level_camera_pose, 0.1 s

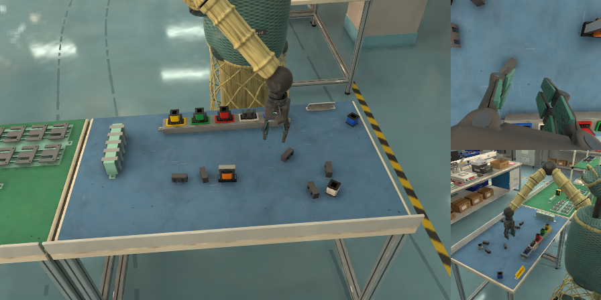R 145 917 1017, 0 100 0, -96 0 27, 54. Base. Camera 1027, -3 70 71, 100 4 0
R536729504500600500404500527054 B500500500

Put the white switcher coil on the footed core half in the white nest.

R546730495500600499406500534054
